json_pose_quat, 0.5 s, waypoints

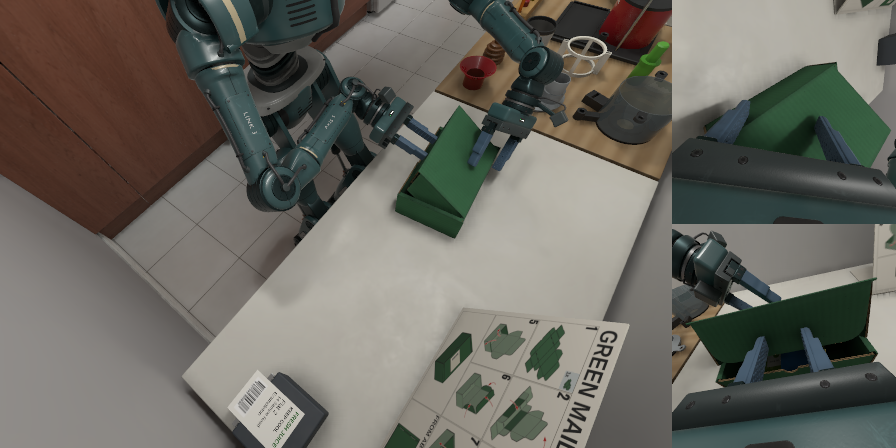R 410 -13 127, 94 9 -33, 10 -100 0, 45. L 539 41 101, 1 -63 -78, -47 -69 55, 87. Base. Camera 600 -526 710, -35 35 -87, 79 61 -8
{"right": {"position": [0.410, -0.013, 0.127], "rotation": [0.029, -0.815, -0.039, -0.577], "gripper": 0.045}, "left": {"position": [0.539, 0.041, 0.101], "rotation": [0.322, 0.915, -0.227, 0.088], "gripper": 0.087}, "base": [0.000, 0.000, 0.000]}

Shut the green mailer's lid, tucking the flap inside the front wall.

{"right": {"position": [0.405, -0.013, 0.106], "rotation": [0.029, -0.816, -0.039, -0.576]}, "left": {"position": [0.539, 0.041, 0.084], "rotation": [0.320, 0.915, -0.229, 0.088], "gripper": 0.086}}
